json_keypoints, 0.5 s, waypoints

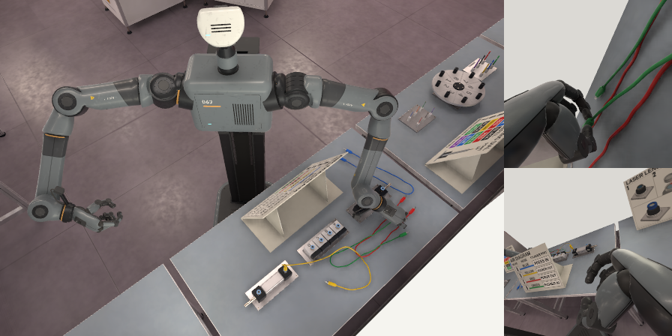R 429 -368 293, -64 63 -44, 75 62 -22, 12, tips 17 27 107, 26 66 109, 6 44 75, -13 40 67. L 300 665 28, -32 51 -80, -67 -72 -19, 0, tips 17 -34 107, 25 -57 109, 6 -44 68, -13 -41 60. Base. Camera 893 156 1314, -53 -7 -84, -6 100 -4
{"right": {"points": [506.5, -443.6, 346.3, 417.4, -378.3, 296.6, 441.4, -358.7, 289.7], "thumb": [17.4, 26.6, 107.5], "index": [25.7, 66.0, 109.3], "middle": [5.6, 43.7, 75.2], "ring": [-13.1, 40.1, 66.6]}, "left": {"points": [338.4, 603.7, 124.2, 293.3, 657.4, 26.2, 306.8, 671.9, 30.1], "thumb": [16.7, -33.7, 107.3], "index": [24.8, -56.8, 109.4], "middle": [5.6, -44.0, 68.3], "ring": [-13.3, -41.2, 60.3]}, "base": [0.0, 0.0, 0.000]}

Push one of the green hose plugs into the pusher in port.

{"right": {"points": [506.5, -443.5, 346.2, 417.4, -378.3, 296.5, 441.5, -358.6, 289.5], "thumb": [17.4, 26.5, 107.5], "index": [25.6, 65.9, 109.3], "middle": [5.6, 43.7, 75.3], "ring": [-13.1, 40.1, 66.7]}, "left": {"points": [359.5, 593.3, 167.4, 314.4, 647.0, 69.6, 327.7, 661.5, 73.4], "thumb": [18.2, -42.2, 104.2], "index": [23.8, -48.2, 104.3], "middle": [5.6, -44.0, 65.4], "ring": [-13.3, -41.7, 58.9]}}
